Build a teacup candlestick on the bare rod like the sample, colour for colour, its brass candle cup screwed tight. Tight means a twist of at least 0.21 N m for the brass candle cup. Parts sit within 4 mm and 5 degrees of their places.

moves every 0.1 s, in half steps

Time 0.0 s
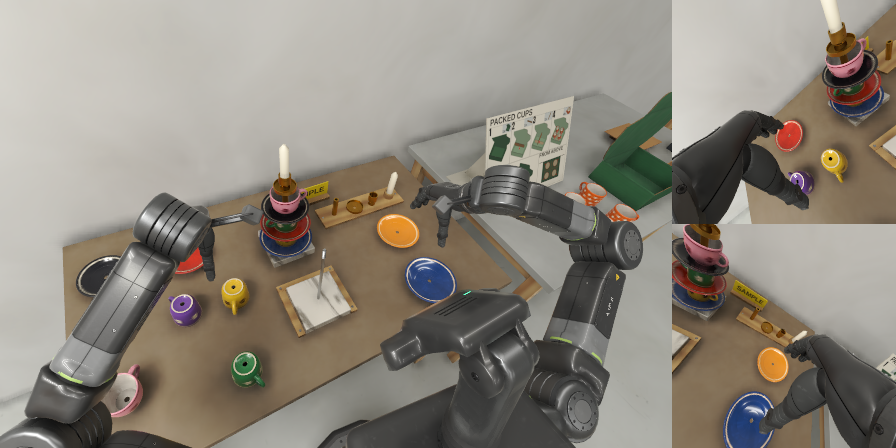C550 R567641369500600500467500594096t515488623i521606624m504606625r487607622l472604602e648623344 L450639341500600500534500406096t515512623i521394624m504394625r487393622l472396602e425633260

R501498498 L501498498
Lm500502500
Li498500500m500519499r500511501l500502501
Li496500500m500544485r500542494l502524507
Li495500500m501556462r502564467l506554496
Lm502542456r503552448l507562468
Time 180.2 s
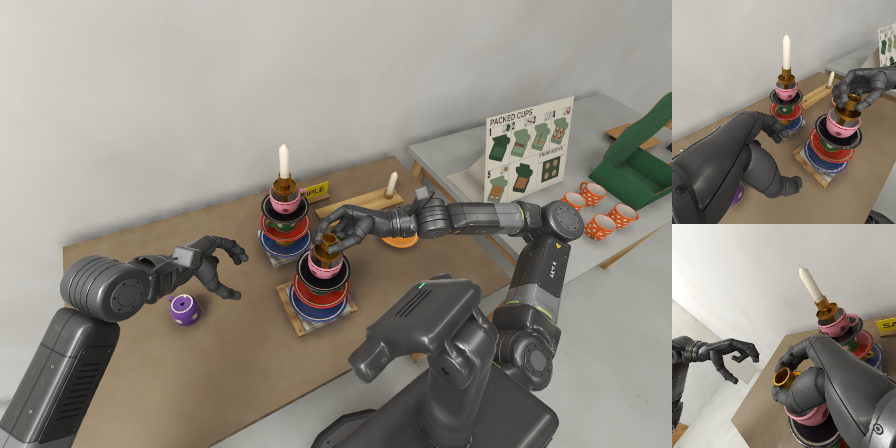C550 R508635346428526436433500575017t516530624i524561625m507564625r490542556l478542551e637635366 L467637326557582504508500400060t515491624i524416626m507416625r490459566l479461559e424634232

Rt500499500i500499500m500499500
Ri500501500m500501500
R505500504t500499500i500501500m500501500
Rt500499500i500502500m500502500
Rt500499499i499500499m500501499
Rt500495500i499505499m500505499r500500503l500499503
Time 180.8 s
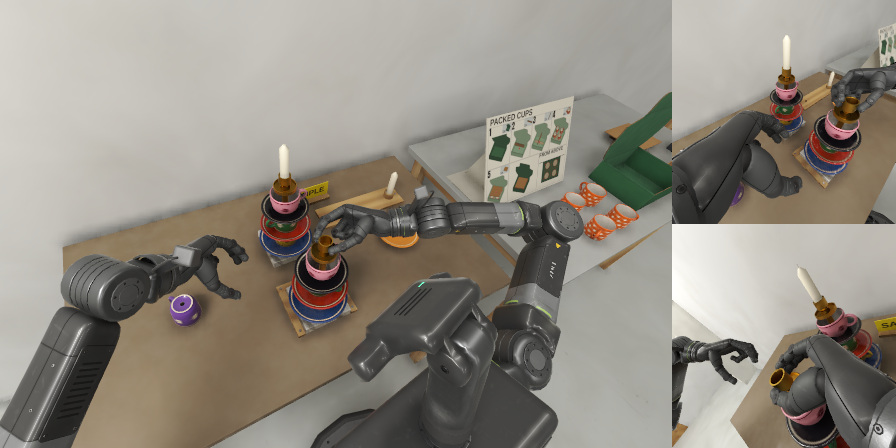C550 R508635346428526436434500575027t516526624i524567626m507568626r490542556l478542551e637635365 L467637326557582504508500400060t515491624i524416626m507416625r490459566l479461559e424634232

Rt500494500i499506499m499506499r500499504
Rt500496501i499506500m499504500r500497504l501498506
Ri500503500m499501500r500499505l500499503
Ri501500500
Ri501499500r500500504l500500502
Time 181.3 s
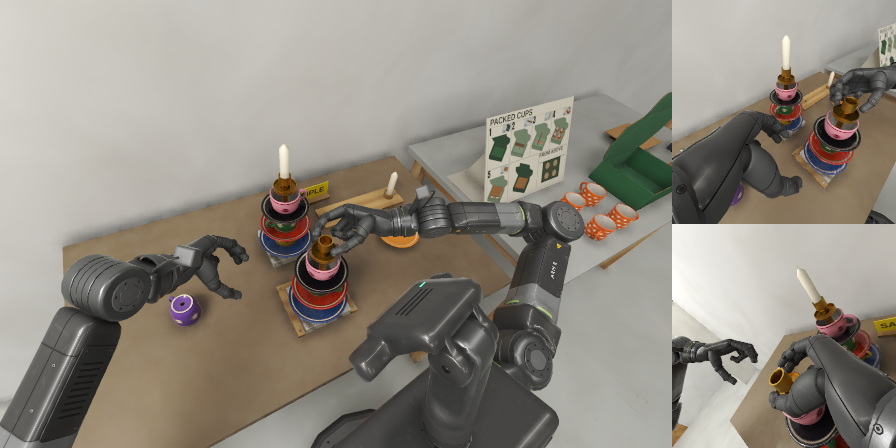C550 R508635346428526436434500575037t515521625i523573625m506573625r490540563l478540556e637635365 L467637326557582504508500400060t515491624i524416626m507416625r490459566l479461559e424634232

Rr500500502
Rr500500502
Rl501500502
R503496499t500498499i500502500m500501500r500500501
R504484500t500498499
R508468506t500502500i500498500m500498500
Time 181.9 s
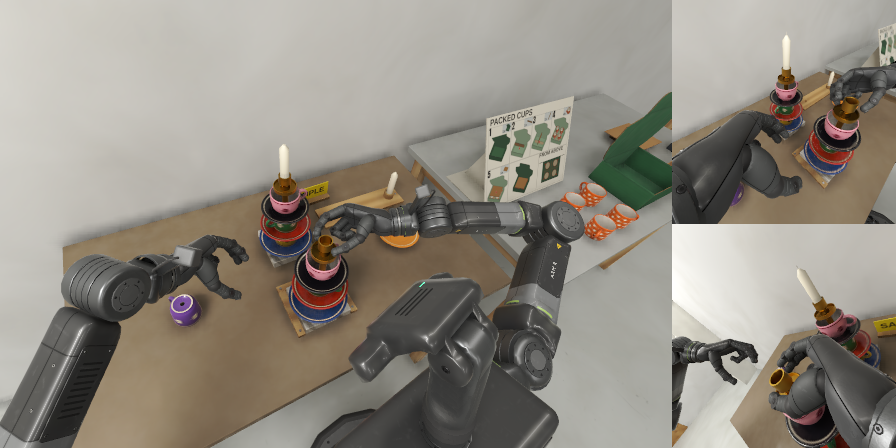C550 R509634347428526436434500575039t515520624i524574625m506574625r490540566l479539559e637635365 L467637326557582504508500400060t515491624i524416626m507416625r490459566l479461559e424634232

R515456516504500497500t500507500i499496500
R524456529505502494500t500501500i500498500m500499500
R535480552509504486500t500506499i499497499m500497499
R544508571515506478500t500498500i500501500m500500501
R549526583517506473500i500501500e522510486
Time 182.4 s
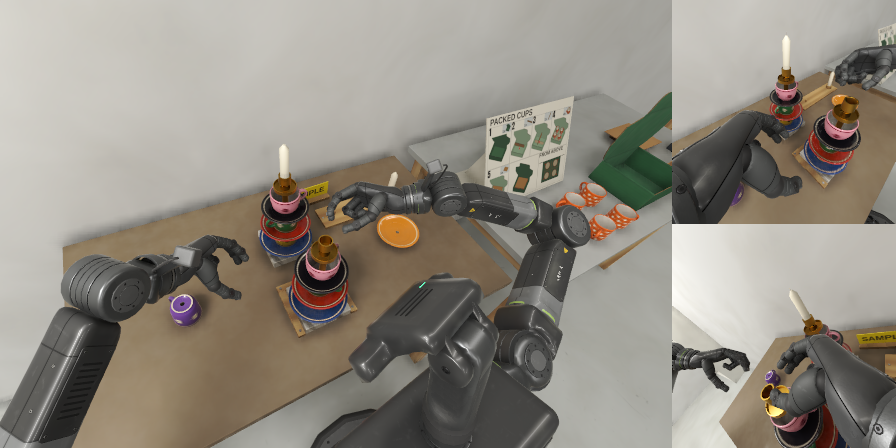C550 R515629357429536440436502577030t516525624i523570625m506570625r490540566l479539559e641636363 L467637326557582504508500400060t515491624i524416626m507416625r490459566l479461559e424634232

R551528588518506471500m500501501e516502490
R552530591519508469500
R550530590521508470500
R550532590522508468500
R549530587520508467500
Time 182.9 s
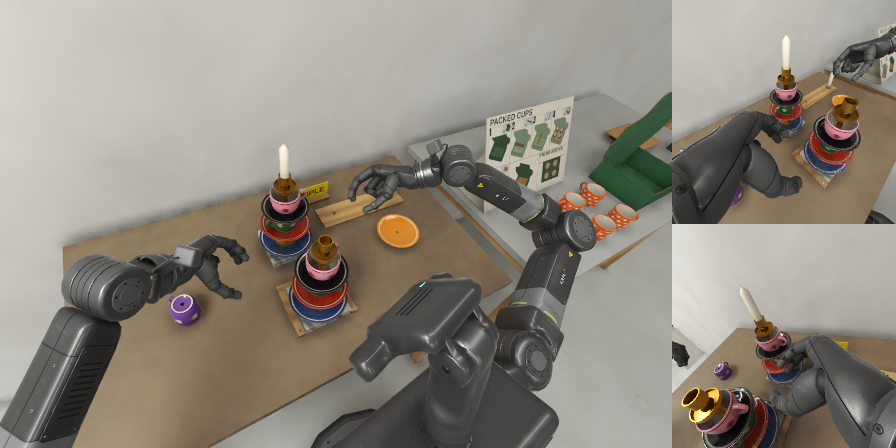C550 R528638380438562452442505581034t515522624i524572625m506571626r490540566l479539559e643637362 L467637326557582504508500400060t515491624i524416626m507416625r490459566l479461559e424634232

R549530587520508467500
R549530589522508468500e487486505
R549532589522508468500
R547530588522508468500
R548532587520510467500
